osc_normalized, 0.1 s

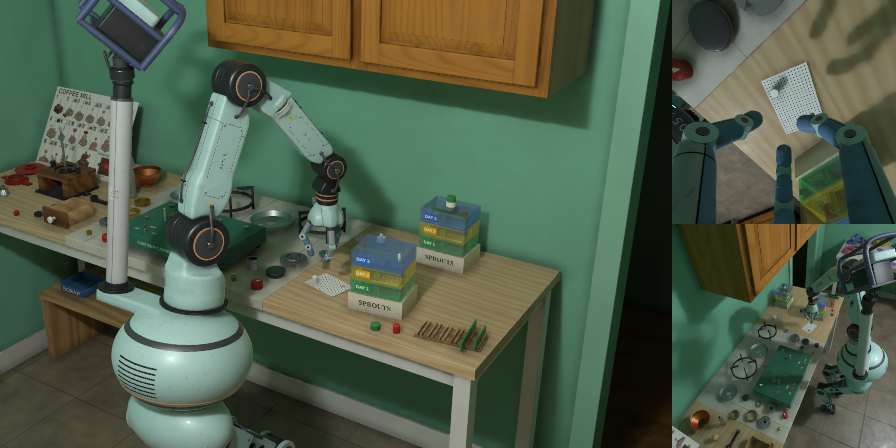R 314 -132 103, -3 4 -100, 37 -93 -5, 40, tips 0 -34 147, 21 12 147, -22 13 147. Base. Camera -1435 -1264 1116, 77 48 -41, 53 -85 0

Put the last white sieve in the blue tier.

[0.001, 0.048, -0.087, 0.001, 0.000, 0.013, 0.60, 0.000, 0.000, 0.000, -0.008, -0.003, -0.002, 0.013, -0.007, -0.002, 0.000, 0.000, 0.000]
